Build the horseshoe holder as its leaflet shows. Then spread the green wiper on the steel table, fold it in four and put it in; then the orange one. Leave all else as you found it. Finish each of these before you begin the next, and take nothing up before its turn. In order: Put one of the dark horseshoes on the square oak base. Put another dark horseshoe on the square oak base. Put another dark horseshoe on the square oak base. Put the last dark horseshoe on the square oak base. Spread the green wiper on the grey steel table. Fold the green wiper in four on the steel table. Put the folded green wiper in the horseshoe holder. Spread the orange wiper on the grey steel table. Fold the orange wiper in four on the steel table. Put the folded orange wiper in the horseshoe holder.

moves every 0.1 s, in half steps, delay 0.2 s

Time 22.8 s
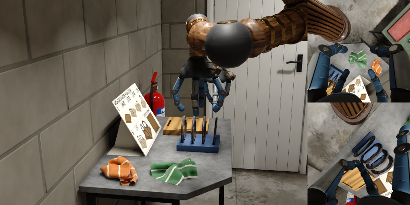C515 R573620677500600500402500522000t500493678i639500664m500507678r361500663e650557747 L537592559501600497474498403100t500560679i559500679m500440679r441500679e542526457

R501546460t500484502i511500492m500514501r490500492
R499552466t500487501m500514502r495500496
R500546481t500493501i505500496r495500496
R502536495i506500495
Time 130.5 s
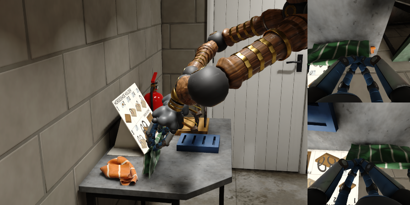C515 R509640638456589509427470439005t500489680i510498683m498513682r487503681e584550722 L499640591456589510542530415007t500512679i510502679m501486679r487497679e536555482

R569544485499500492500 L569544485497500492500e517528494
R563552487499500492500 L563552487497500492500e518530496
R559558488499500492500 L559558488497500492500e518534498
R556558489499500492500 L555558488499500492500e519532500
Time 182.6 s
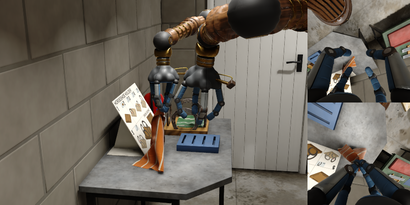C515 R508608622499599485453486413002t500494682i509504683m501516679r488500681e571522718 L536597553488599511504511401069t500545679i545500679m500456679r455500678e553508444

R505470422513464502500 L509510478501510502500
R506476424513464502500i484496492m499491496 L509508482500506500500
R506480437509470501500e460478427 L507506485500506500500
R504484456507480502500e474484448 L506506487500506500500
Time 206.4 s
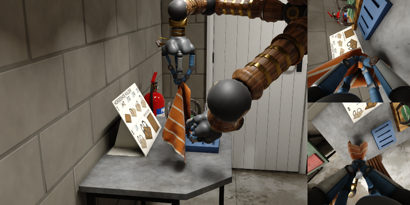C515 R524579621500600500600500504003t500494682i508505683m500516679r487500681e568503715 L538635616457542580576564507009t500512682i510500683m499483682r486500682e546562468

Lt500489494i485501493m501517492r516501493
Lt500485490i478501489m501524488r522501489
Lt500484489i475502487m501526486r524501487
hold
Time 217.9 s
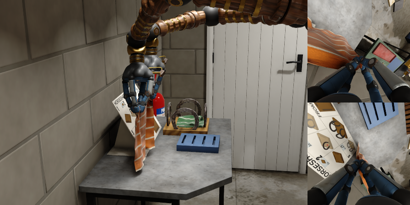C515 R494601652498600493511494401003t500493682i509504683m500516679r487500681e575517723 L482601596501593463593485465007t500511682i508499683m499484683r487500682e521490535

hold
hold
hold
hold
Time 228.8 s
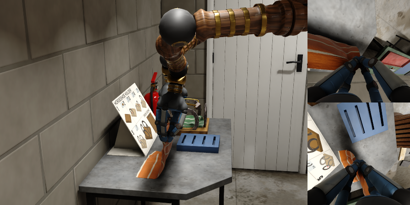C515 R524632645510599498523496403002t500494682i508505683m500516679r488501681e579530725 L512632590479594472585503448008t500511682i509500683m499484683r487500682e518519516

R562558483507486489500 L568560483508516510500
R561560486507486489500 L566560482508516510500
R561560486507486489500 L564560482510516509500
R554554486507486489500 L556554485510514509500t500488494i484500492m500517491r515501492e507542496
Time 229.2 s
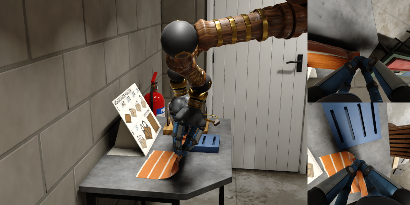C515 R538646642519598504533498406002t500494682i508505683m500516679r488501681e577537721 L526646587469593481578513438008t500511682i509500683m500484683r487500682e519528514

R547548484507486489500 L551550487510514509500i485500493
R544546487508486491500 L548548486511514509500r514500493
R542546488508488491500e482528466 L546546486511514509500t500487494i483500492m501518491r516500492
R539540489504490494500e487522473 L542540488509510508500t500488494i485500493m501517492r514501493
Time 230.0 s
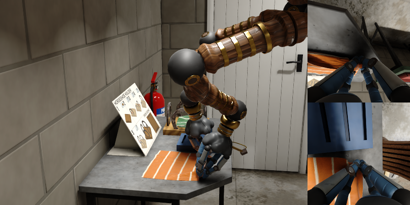C515 R557667637529594516550499413002t500494682i508505683m500516679r488501681e572549711 L546667582456590500562530428008t500511682i509500683m500484683r487499682e524548512

hold
Rt500517491i477495488m500484491r521499488 L502500499
Rt500513494i483495492m500489495r516499492
Rt500511495i485495493m500491496r514499493
Rt500513493i483495491m500489494r516500491
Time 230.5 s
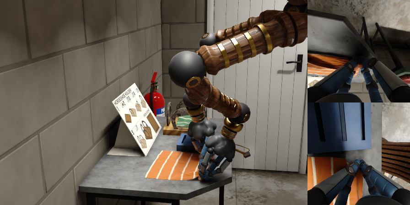C515 R559668637529594517551499414003t500494682i508505683m500516679r488501681e572551710 L548668581456590502561531427008t500511682i509500683m500483683r487499682e524549512

Rt500514493i481495490m500486492r518499489
Rt500516492i478495489m500485492r520499489
Rt500517491i476496487m500483490r521499487
Rt500519490i474496486m500482490r523500486
Rt500519490i473495485m500481489r524499485
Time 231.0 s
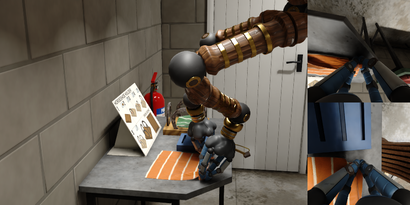C515 R559668637529594517551499414003t500493682i509504683m500516679r488500681e572551710 L548668581456590502561531427008t500511682i509500683m500483683r487499682e524549512

hold
Rt500519490
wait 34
Rt500518491i475496487m500482490r523499486 L503500501501500502500t500489494i486500493m500516492r513501493
R504500499t500506496i488496493m500491494r511499491 L504500501501500504500t500499497i496500497m500507494r504501495
Rt500493497i510496499m500505498r490499498 L504500499500500506500t500511498i505500495m500494496r490501497
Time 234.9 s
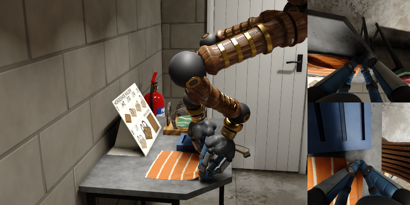C515 R559668637529594517551499414002t500494682i508505683m500516679r488501681e572551710 L548668581456590501561531427008t500511682i509500683m500483683r487499682e524549512

Rt500478497i518496496m500513500r483500498 L506500498t500518498i515500495m500485497r483501497
R506498500t500479497i521496496m501515501r482500499 L508498497498502501500t500518498i525500498m501485497r482501498
R508496499499500503500t500484499i519498498m500511501r488500500 L509498495499502496500t500514499i521500500m501489500r488500500
R510498499498500505500i510499500m500504501 L509498495499502490500t500511500i511500501m500496500
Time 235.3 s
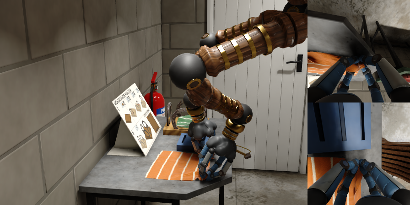C515 R559668637529594517551499414014t500486680i512502681m500520677r481500679e572551710 L548668582453588502560533427020t500519679i511500679m499479679r481500679e525551513

R510498499498500505500r497500501 L511498496499504484500r499500501
R512498498 L515500495500504481500t500504501i499500500m500501500
R514498497499500503500r498500501 L514502493499504479500t500496500i494500498m500506498r505500498e494470483
R514498497498500505500 L516502492498504475500t500491498i488500495m500511495r511500495
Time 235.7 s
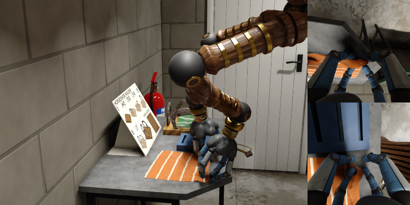C515 R561668637527595515551500414040t500470679i529500679m500530679r471500678e573551712 L550668581460592501561528426044t500533678i531500679m500469679r469500679e524548511

R515498499498500505500 L516502492497504473500t500489496i486500493m500513493r513500493
R516498499497500503500 L516502492497504472500t500501502i505500502m500495502r496500502e501482466
R516498497497500503500r500500501 L517502494499504471500t500505503e508496455
R514498497r501500500 L515500495500504477500e505494466
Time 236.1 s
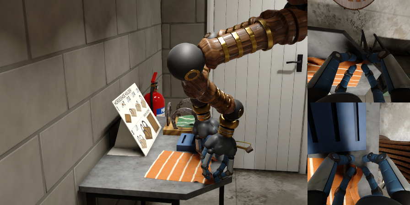C515 R564668637524596514551500414040t500470679i529500679m500530679r469500679e575551714 L554669579476597501562516424027t500526676i520500675m500479674r478500675e523542507

R514498497 L515498495500504481500e501488483
R513498500 L515498495499504485500e499488496
R510496499 L513496495499504490500r499500500
R508476497 L513476494
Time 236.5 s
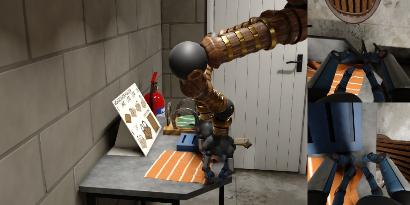C515 R567667636522597513551499414040t500470679i529500679m500530679r469500679e577551716 L558669578495600501562504421041t500530679i530500679m500470679r470500679e524541501

R507452496 L513452494
R508426493e491456510 L514426491e493446486
R509408495 L509408490500504500500e490422489
R501402502501504502500 L495402491499524498500
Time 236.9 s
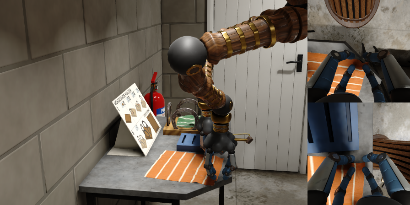C515 R568662636522597512551499414040t500470679i529500679m500530679r470500679e577548717 L561664577499600500560501420041t500530679i530500679m500470679r470500679e523536499

R494402508499512504500 L477402493499544498500
R487404517499518509500 L467404496497554499500
R481406525498520511500 L463404496497556499500e508362516
R479408531498522511500 L463404496497554499500e516368505
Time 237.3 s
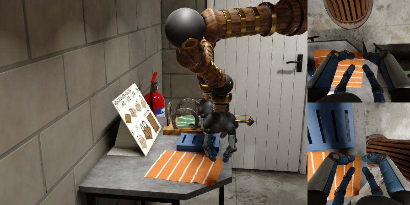C515 R568641636520597511548500412040t500470679i529500679m500530679r470500679e577536722 L559643575500600501546501411041t500530679i530500679m500470679r469500679e521515497

R479408531498524511500 L463404496497554499500e524416466
R478408529498524511500e540440537 L462406494497554499500e527462438
R477408527498524511500e539440533 L461408490499554498500e529464444
R477408525498524511500e542444530 L459408493499554498500e527472450
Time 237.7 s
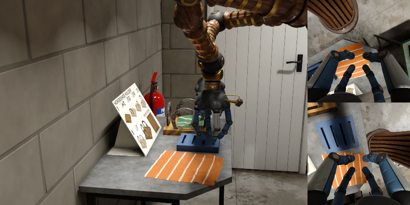C515 R563621642513599507532502405040t500470679i529500679m500530679r470500679e586523732 L551621575500600499505499400041t500530679i530500679m500470679r469500679e525489495

R477412527498522511500 L460410495497552499500e525474456
R482428523499518509500 L469426496497542499500e519490462
R487448517499514504500 L480448496499530498500e511512471
R492472509499508503500 L489474498500516500500e503520484
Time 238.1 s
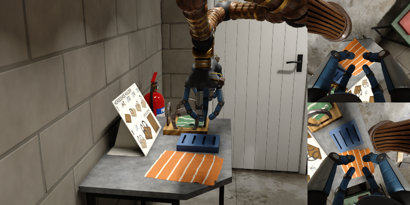C515 R558601648504600503515503401040t500470679i529500679m500530679r470500679e595510739 L542601573501600498465498407041t500530679i530500679m500470679r469500679e531481483

hold
hold
hold
R496520493497514499500t500498500i503500500m500502500r498500500 L497520510502488499500t500503500i503500500m500497500r497500500
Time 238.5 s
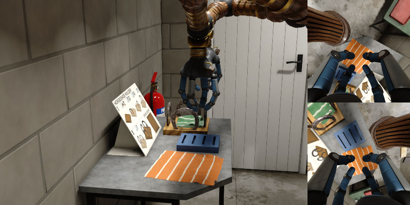C515 R555594650502600502509502400040t500470679i529500679m500530679r470500679e599506741 L539594573501600497451498413041t500530679i530500679m500470679r469500679e533483479

R489542485494528500500t500492500i508500500m500508500r493500500 L489544518505476496500t500508500i509500500m500491500r492500500
R478564478491542499500t500487500i514500500m500513500r487500500 L480566528508466493500t500513500i514500500m500486500r487500500
R472578474489552498500t500485500i516500500m500516500r485500500 L476580536510458492500t500514500i515500500m500485500r486500500e477578512
R471584470487556498500 L478588539510454492500m500490500e478582516
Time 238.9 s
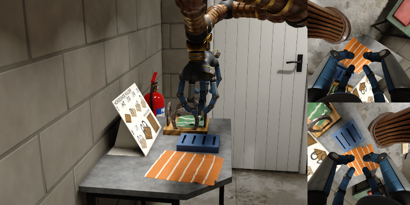C515 R554598649502600500498500400045t500467679i532500679m500532679r468500679e598511741 L538599575502600499459500409047t500534679i533500679m500467679r467500679e531488480

R473584471485556501500 L478588539512454492500r494500500e485588511
R475584470485556501500r497500500 L479588539513454494500e490590508
R475584470487556500500 L479586537511454494500
R473584471487558500500 L477586537513454494500
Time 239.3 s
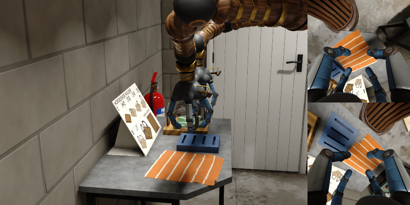C515 R547617642502599489458491410075t500453679i547500679m500547679r454500679e597529739 L532618584508599508492509401075t500547679i547500679m500453679r453500679e527505483

R471584472487558500500e519592481 L477588537513454494500e503594508
R474586473487556500500e525590479 L479588532511458494500e503586509
R479584475488550502500e528590478 L484586527509464495500e510582509
R488582483492532503500e522572478 L491582518506478498500e510572511
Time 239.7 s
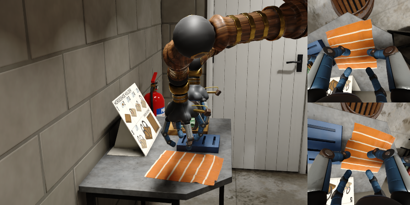C515 R541636636497598480423485438076t500452679i548500679m500548679r452500679e600549735 L527637593510598519528516405076t500548679i548500679m500452679r452500679e526526485

R495578491 L498574507e507556514
R497572499 L501566502e507548514
R500562500 L501556497e506538513
R502546499 L501542497e505528509
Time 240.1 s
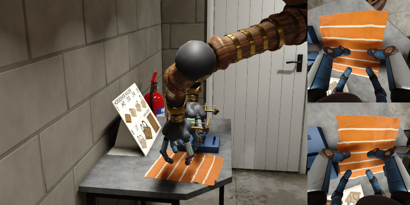C515 R537655632492597476410482460076t500452679i548500679m500548679r452500679e604565730 L524656597509597524544518412076t500548679i548500679m500452679r452500679e528541488

R502532499 L502530499e503522509
R502520499 L502520499e501512508
R502514499 L502512499
L502506499
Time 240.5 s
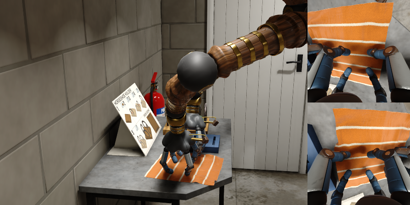C515 R537666632491597476411482459076t500452679i548500679m500548679r452500679e605570728 L524666597509597524544518412076t500548679i548500679m500452679r452500679e529547490

R502504499
hold
Rt500498500 Lt500502501
Rt500502500i497500500m500496499r503499500 Lt500499501i497500500m500502500r502500501
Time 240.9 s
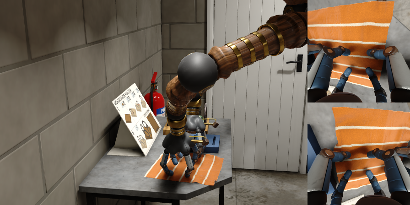C515 R537668632491597476410482459075t500454679i548500679m500548679r453500679e605571727 L524668597508597524544518412075t500546678i548500679m500452679r453500678e529548490

R501504502t500504500i495500500m500494499r505500500 L499504498t500496501i495500500m500505500r504500501
R504506505m500495500 L499504496i495500500
R504504505t500503501i495500500m500496500r504500500 L500506494t500496500i495500500m500505500r505500500
R504504505t500502501i495500500m500496500r504499500 Lt500495500i495500500m500505500r505501500
R502504506t500503501i495500500m500495500r504499501 L501504496i495500500r505501500
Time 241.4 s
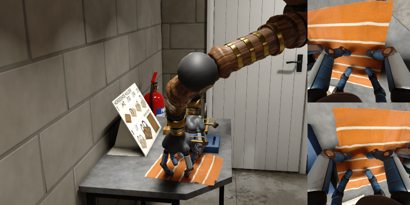C515 R537668632491597476410482459066t500458678i544500679m500543679r457501678e605571727 L524668597508597523544518412067t500543679i544500679m500456679r456499679e529548490

Rt500503501i495500500r504499501 L501504496t500497501i495500500m500505500r504501500
R501504504t500503501i495500500m500496500r504499500 L501504496t500497501i495500500m500505500r504501500
R504504505t500503501i495500500m500495500r504499500 L499504496t500497501i495500500m500505500r504501500
R504504505t500503501i495500500m500495500r504499500 L499504496t500497501i495500500m500505500r504501501
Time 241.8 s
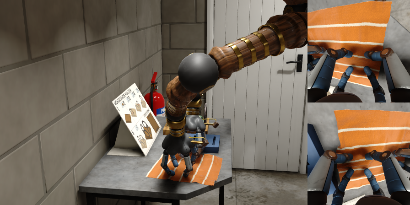C515 R537668633491597476410482459056t500463678i539500679m500538679r462501679e606571728 L524668596508597524544518412056t500536678i538500679m500461679r462499678e529548489

R502504506t500503501i495500500m500495500r504499501 L499504496t500497501i495500500m500505500r504501501
R501504504t500503501i495500500m500495500r504500501 L501504496t500497501i495500500m500505500r504501501
R501504504t500503501i495500500m500495500r504500500 L501504496t500496501i495500500m500505500r504501500
R503504503t500503501i495500500m500495500r504499500 L501504496t500496501i494500500m500505500r505501500
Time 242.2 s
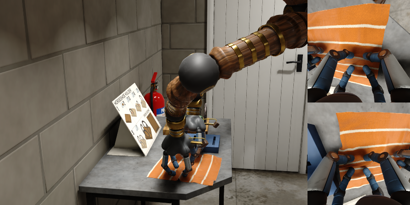C515 R538669634491597476410482459045t500469678i533500679m500533679r468500678e607571729 L523669595508597524544518412044t500530678i532500679m500467679r468499679e529548489

R504504505t500503501i495500500m500495500r504499500 L500504494t500496501i494500500m500505500r504501500
R502504506t500503501i495500500m500495500r504499501 Lt500496501i494500500m500505500r504500501
R501504504t500503501i494500500m500495500r504500501 L499504496t500496501i494500500m500505500r504500501
R501504504t500503501i494500500m500495500r504499501 L499504496t500496501i494500500m500505500r504500501
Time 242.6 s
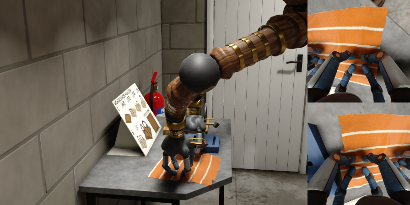C515 R538669635491597476410482459033t500475678i527500679m500527679r473500678e608570729 L523669594508597524544518412031t500523678i526500679m500473679r474500678e530548488

R501504504t500504501i494500500m500495500r504499501 L501504496t500496500i494500499m500505500r505500500
R503504503t500504501i494500500m500494500r505499500 L501504496t500496500i494500499m500506500r505501500
R504504505t500504501i494500500m500494500r505499500 L501504496t500496500i494500499m500506499r505501500
Rt500504500i494500499m500494499r505499500 L502504495t500496500i495500500m500506499r504501500
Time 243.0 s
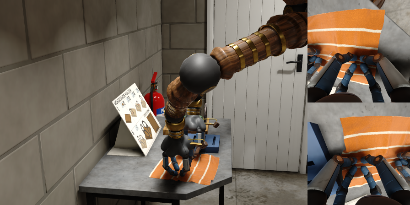C515 R538669636491597476411482459021t500481678i521500679m500522679r479501679e608570729 L522669593508597524544518412019t500517678i519500679m500478679r480499679e530548487

R501504504t500504500i493500499m500494499r505499500 L502502495t500497501i495500500m500506500r504501500
R502504506t500504501i494500500m500494500r505498500 L500504494t500496501i495500500r504502500
R504506505t500504500i495500500m500495500r506497500 L500504494t500496500i494500500m500505500r505502500
R503506503t500499499i494500499m500494499r507497499 Lt500495500i493501500m500506500r500503500
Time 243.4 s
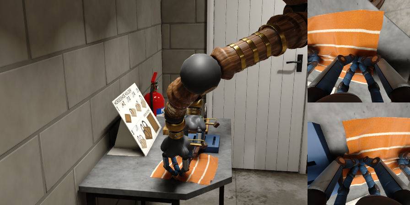C515 R538669637491597476411482459009t500487679i514500679m500515679r484503679e609570730 L522669592508597524544518412007t500512678i514500679m500485679r484498679e530548486

Rt500498499i491500500m500492498r502496498 L501506496t500500499i491501500m500507499
Ri491500500m500491499 L501506496i489501499m500509500
Ri490501498m500490500r500496499 Li494501497m501511499
Ri495501497m500489498 Lt500494498i490501494m501510494r506503497
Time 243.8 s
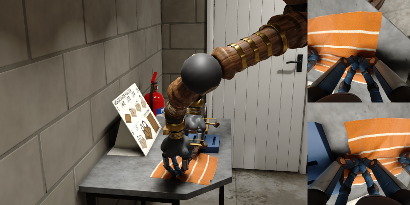C515 R538669638491597476411481459007t500487679i511499682m500514681r487504680e610570730 L522669592508597525544519412002t500509680i511499682m499487681r484496680e531548486

Rt500502499i490501495m501490493r506498497 L503506497500500500500t500489495i483500489m502516488r513503493
R504506501t500508496i482501490m501484488r513498493 Lt500486493i476500485m501520484r519502490
Rt500512493i475501486m501478484r519499489 Lt500487492i476501484m502520485r519502489
Ri475502486
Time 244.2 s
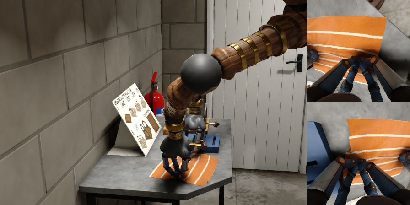C515 R538669638491596475411481459004t500486679i509499683m499509683r486501679e610570730 L522669592508597525544519412000t500509679i510499682m498491681r485498679e531548486

Rr519498489 Li476502485m502520487
hold
R502502499 L504500499
R502494499 L504492499
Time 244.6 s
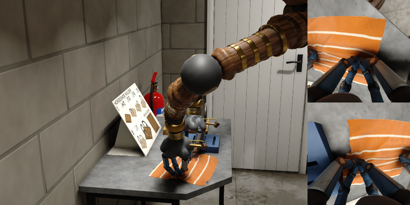C515 R539669638491596475411481459002t500487678i507498682m499509681r487502679e610570731 L522670592508597525544519412000t500507678i510498682m498491680r488500678e531548486

R502482499 L501480497
R502468499 L501466497t500490494i478502487m501517489r514500492
R502456499502500499500t500507496i482502490m501484490r513498493 L502458499t500489494i477502486m502519488r516500491e491470499
R499450498506500498500t500504498i487502493m501488493r509498496 L501452502494500502500t500488493i476502485m502520487r517500490
